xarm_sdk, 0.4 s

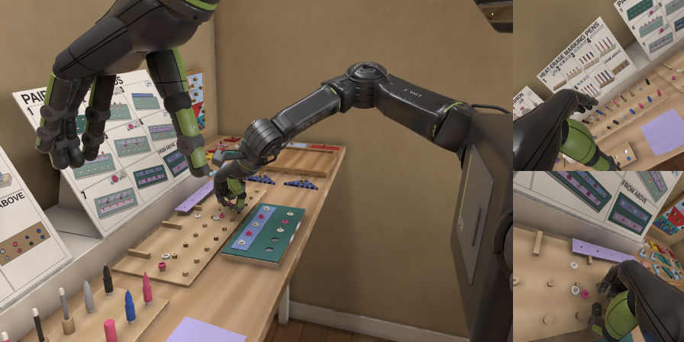R 563 -227 23, 0 0 -100, 87 -50 0, 6, tips 17 32 107, 18 62 108, 6 43 74, -10 40 66, -22 39 60. L 424 285 327, 0 0 -100, -100 0 0, 96, tips 15 12 123, 21 -106 124, 4 -106 125, -13 -107 122, -28 -104 102. Base. Camera 214 566 435, 31 -89 -34, -94 -33 0
right.set_servo_cartesian([562.7, -226.6, 22.8, 179.8, 0.0, 60.1])
right.set_gripper_position(54)
right.move_thumb(17.3, 31.5, 107.1)
right.move_index(18.1, 61.9, 107.6)
right.move_middle(6.2, 43.3, 74.2)
right.move_ring(-10.2, 40.3, 66.3)
right.move_little(-21.5, 38.6, 59.6)
left.set_servo_cartesian([423.7, 285.2, 326.7, 179.9, -0.1, -90.0])
left.set_gripper_position(850)
left.move_thumb(15.0, 12.0, 123.1)
left.move_index(21.1, -105.7, 124.2)
left.move_middle(4.0, -106.2, 125.3)
left.move_ring(-12.5, -106.9, 121.5)
left.move_little(-28.1, -104.4, 102.2)
base.move(0.0, 0.0, 0.0)

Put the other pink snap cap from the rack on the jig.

right.set_servo_cartesian([567.8, -222.3, 22.9, 179.9, 0.2, 76.4])
right.set_gripper_position(59)
right.move_thumb(17.4, 31.0, 106.2)
right.move_index(18.1, 62.7, 107.6)
right.move_middle(5.8, 43.7, 74.6)
right.move_ring(-10.2, 40.3, 66.5)
right.move_little(-21.3, 38.7, 59.6)
left.set_servo_cartesian([423.6, 284.8, 326.8, 179.9, -0.1, -90.0])
base.move(-0.1, -0.1, 0.0)
